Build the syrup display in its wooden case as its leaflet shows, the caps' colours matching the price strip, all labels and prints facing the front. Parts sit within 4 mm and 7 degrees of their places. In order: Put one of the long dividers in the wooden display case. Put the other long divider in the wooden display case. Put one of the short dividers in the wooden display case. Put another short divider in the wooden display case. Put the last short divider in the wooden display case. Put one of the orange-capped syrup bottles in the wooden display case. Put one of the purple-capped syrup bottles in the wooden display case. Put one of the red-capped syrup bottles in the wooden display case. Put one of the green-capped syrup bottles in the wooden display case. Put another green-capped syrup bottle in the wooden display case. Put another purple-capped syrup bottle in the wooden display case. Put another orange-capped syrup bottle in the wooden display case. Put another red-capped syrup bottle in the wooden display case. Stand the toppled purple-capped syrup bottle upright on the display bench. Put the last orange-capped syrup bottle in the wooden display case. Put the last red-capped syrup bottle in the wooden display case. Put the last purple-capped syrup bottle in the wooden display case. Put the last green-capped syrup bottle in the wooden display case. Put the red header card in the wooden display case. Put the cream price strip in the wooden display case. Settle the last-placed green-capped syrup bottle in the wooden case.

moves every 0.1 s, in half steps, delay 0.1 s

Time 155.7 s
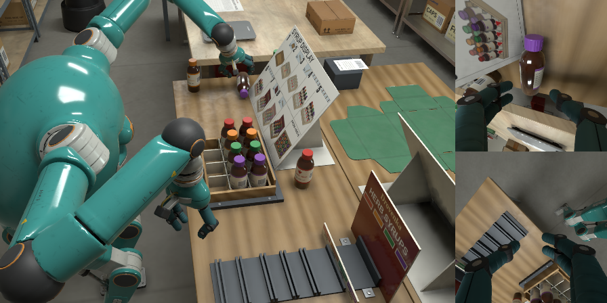C542 R481666378500600500414500551035t500473646i512525647m488525646e429632330 L509696579525585547404529498059t500538646i512463646m488463647e438616588

L514542522
L512536521
L510526518t500496500i500504500m500504500
L508516510t500488500i500512500m500512500
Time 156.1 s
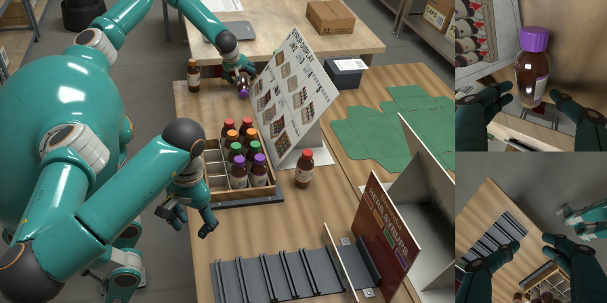C542 R481666378500600500414500551035t500473646i512525647m488525646e429632330 L511704583525585547404529499059t500538646i512463646m488463647e440620589

L503512503t500488500i500512500m500512500
L500506500t500499500i500501500m500502500
Lt500492497i500505498m500505498
Lt500478492i500516495m500516495
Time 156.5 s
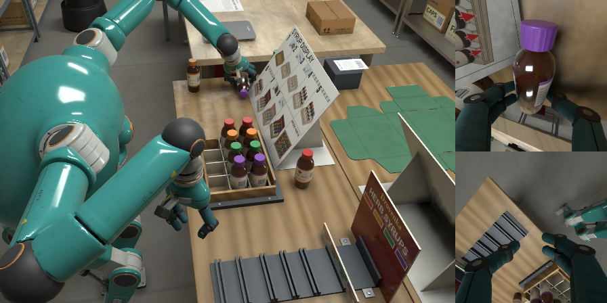C542 R481666378500600500414500551035t500473646i512525647m488525646e429632330 L512707585525584547404529499044t500531646i512470647m488470647e441621589

Lt500467486i500526492m500526491
Li500525492
Lt500467486i500528491m500528491
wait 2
L496490499
L490480497499498498500
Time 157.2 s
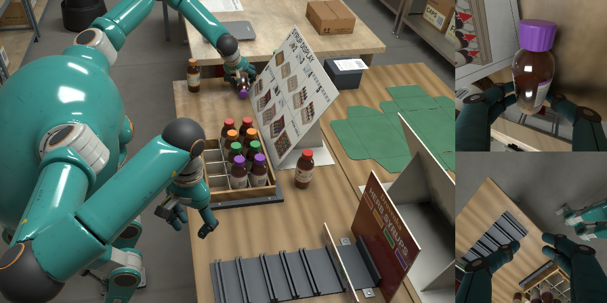C542 R481666378500600500414500551035t500473646i512525647m488525646e429632330 L512707585525585547404529499040t500529644i512471646m488471646e441621589

L485464488494490489500
L477454478489480481500
L481464477485476476500e468486511
L490480478485476476500
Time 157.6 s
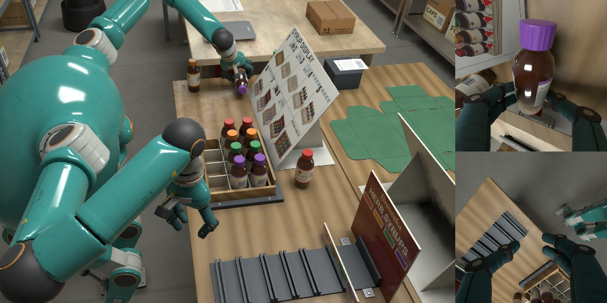C542 R481666378500600500414500551035t500473646i512525647m488525646e429632330 L509701582528584546407536491040t500529644i512471646m488471646e436619591

L495490479484476478500
L496490478484476478500
L497490480485476476500
L495490479485476476500
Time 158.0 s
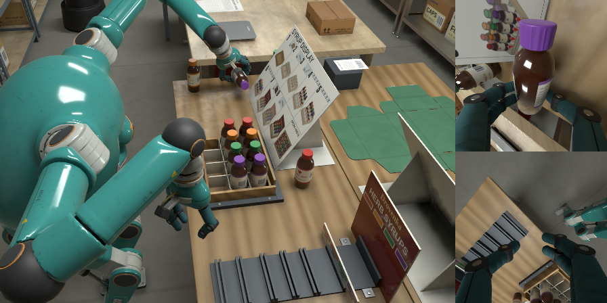C542 R481666378500600500414500551035t500473646i512525647m488525646e429632330 L508697577535584542418549470040t500529644i512471646m488471646e432618592

L495492479483476476500
L495492479485476476500
L495492479485476476500
L495494479485478476500
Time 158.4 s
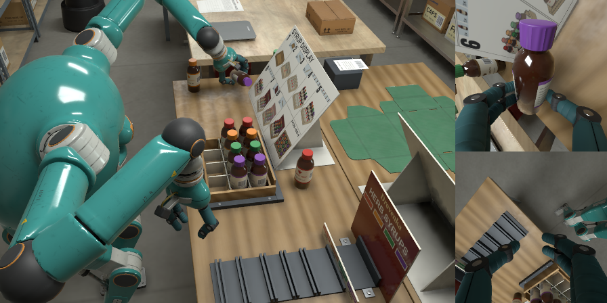C542 R481666378500600500414500551035t500473646i512525647m488525646e429632330 L507695572544580540438559448040t500529644i512471646m488471646e429620594

L496494478483478476500
L496496478484476478500
L496496478486476478500
L494498477485476476500
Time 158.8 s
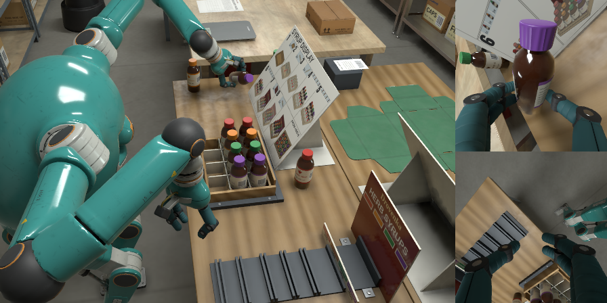C542 R481666378500600500414500551035t500473646i512525647m488525646e429632330 L506694567551577539459561432040t500529644i512471646m488471646e430621594

L494498477485476476500
L495498479485476476500
L496500478485476476500e520500491
L496502478483476476500
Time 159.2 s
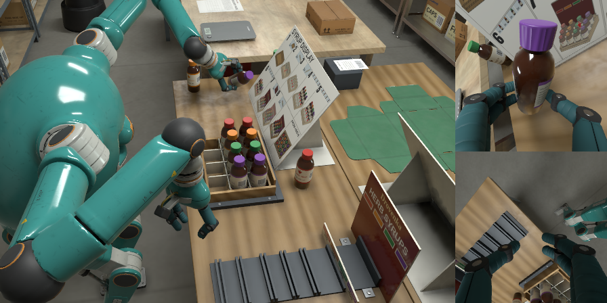C542 R481666378500600500414500551035t500473646i512525647m488525646e429632330 L505694562558571541484559421040t500529644i512471646m488471646e433622593

L496502478483476476500
L494504477486476478500
L496504478486476478500
L496506478485476476500
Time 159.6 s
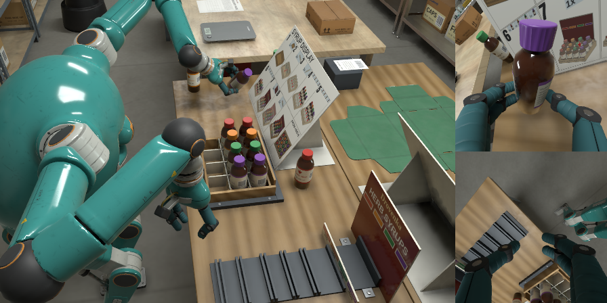C542 R481666378500600500414500551035t500473646i512525647m488525646e429632330 L505694558562566543506551414040t500529644i512471646m488471646e437623592

L496506478485476476500
L494506477485476476500
L496506476485476476500
L496508476485476476500
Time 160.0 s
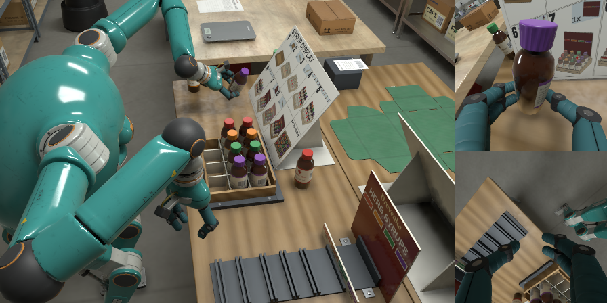C542 R481666378500600500414500551035t500473646i512525647m488525646e429632330 L504696553565558548532536413040t500529644i512471646m488471646e447628587

L496508478486476478500
L496508478484476478500e539518471
L496510478485476476500e544514463
L496510478485476476500e543508459
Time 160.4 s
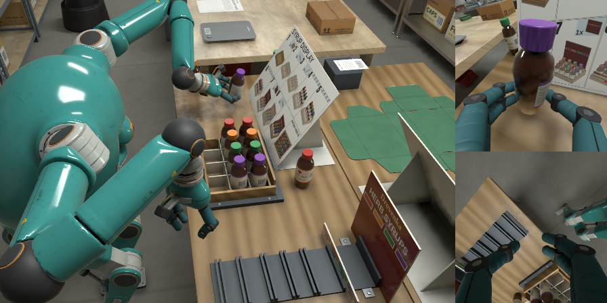C542 R481666378500600500414500551035t500473646i512525647m488525646e429632330 L503697549566553553550521416040t500529644i512471646m488471646e453632583

L496510476486476478500e542508457
L496508478486476479500e538506459
L497506486491486486500e523504470
hold
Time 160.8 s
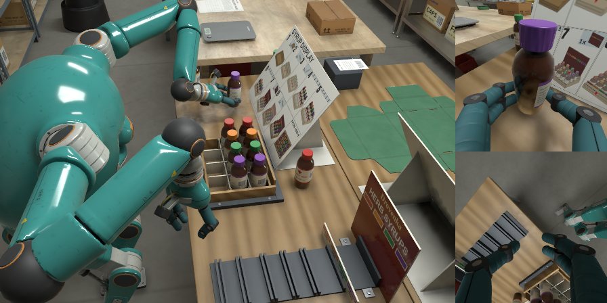C542 R481666378500600500414500551035t500473646i512525647m488525646e429632330 L503699544565548559567503425040t500529644i512471646m488471646e462634574

hold
hold
L500516500e507502489
L500530500500498500500e515500478
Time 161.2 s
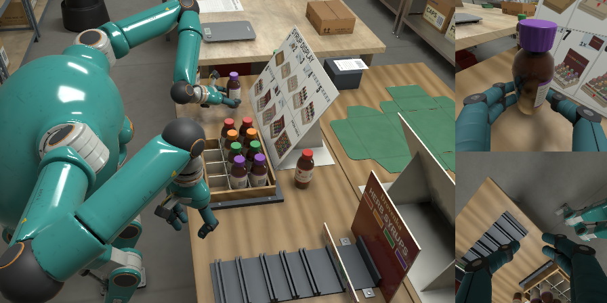C542 R481666378500600500414500551035t500473646i512525647m488525646e429631330 L503700543565547560568500427040t500529644i512471646m488471646e463634572

L500530500e515498482
L500522500t500475491i500521494m500521494e510502486
L500512500t500491498i500507499m500507499e506500492
Lt500501500i500499500m500499500
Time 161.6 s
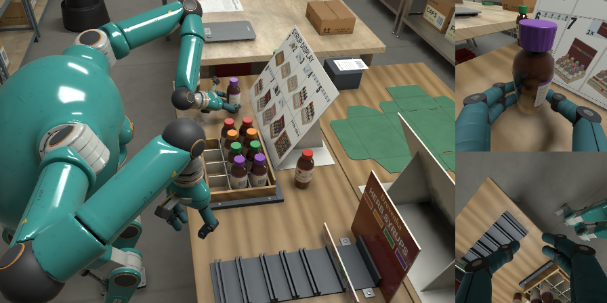C542 R481666378500600500414500551035t500473646i512525647m488525646e429632330 L503706543564547560568500427040t500529644i512471646m488471646e466635569

Lt500502500i500498500m500498500
Lt500503500i500497500m500497500
Lt500503500i500496500m500496500
Lt500507500i500494500m500494500
hold
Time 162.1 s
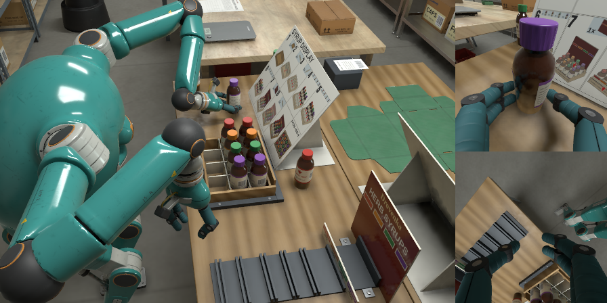C542 R481666378500600500414500551035t500473646i512525647m488525646e429632330 L503706543564547560568500427048t500533645i512468646m488468646e466634568

Lt500504501
hold
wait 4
L499498498
L496488495e503480490
